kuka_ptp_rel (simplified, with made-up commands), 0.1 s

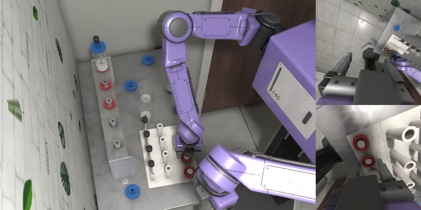R joints 106 22 35 115 -83 -46 35, 378 -129 794, -1 0 -100, 90 -43 0, 54. L joints 147 26 46 93 -12 -97 72, 494 144 1184, 0 0 -100, 0 -100 0, 94. Torso joints 793. Base. Camera 719 317 2020, -24 -48 -85, -90 44 0

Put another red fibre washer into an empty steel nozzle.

R: PTP_REL {A1 -0.40, A2 0.17, A3 -0.10, A4 -0.12, A5 -0.94, A6 0.56, A7 0.17}
L: PTP_REL {A1 0.03, A2 0.07, A3 -0.02, A4 0.05, A5 -0.02, A6 0.00, A7 -0.02}
